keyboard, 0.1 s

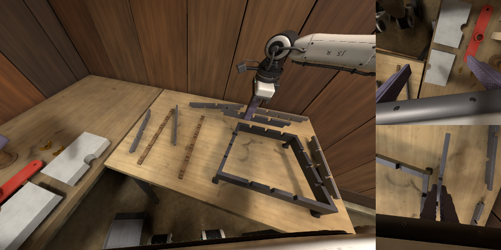R 245 372 384, 0 100 0, 32 0 95, 8. L -405 187 124, 0 100 0, -100 0 -7, 128. Base. Head -4 48. Camera 464, 0 74 67, 100 0 0

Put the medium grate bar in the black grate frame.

R> d1 r5 s30 x8
